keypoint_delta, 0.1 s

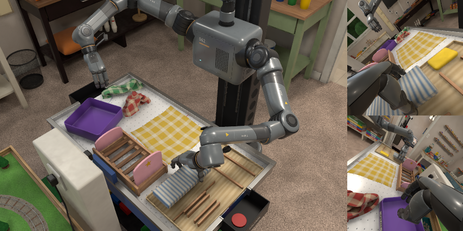R -352 866 1144, 1 100 0, 41 0 -91, 24, tips 17 26 123, 25 67 125, 6 67 124, -14 67 121. L 28 1006 741, -1 100 0, 70 1 -72, 83, tips 16 3 124, 28 -96 125, 6 -96 125, -18 -112 118. Base. Camera 1070, -3 69 72, 100 4 0

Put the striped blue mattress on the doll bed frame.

R500500500498500504502500496t500500500i500500500m500499500r500500500 L501499500487500511511500487t501480502i501512501m498508500r500501500 B500500500
